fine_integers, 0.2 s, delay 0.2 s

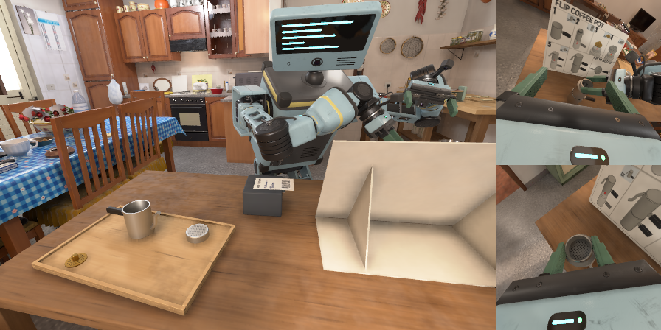R 491 103 154, 58 41 -70, 58 -82 0, 48. L 461 216 266, 71 -59 -38, -57 -80 19, 110. Base. Camera 1019 -518 389, -90 24 -37, 28 96 -3
49089,10344,15442,-25745,-8224,-10743,4821,46077,21553,26576,22037,-5463,13627,11000,0,0,0

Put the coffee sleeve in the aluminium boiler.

49061,10372,14882,-25743,-8221,-10728,3823,46074,21554,26563,22036,-5465,13629,11000,-11,7,-2
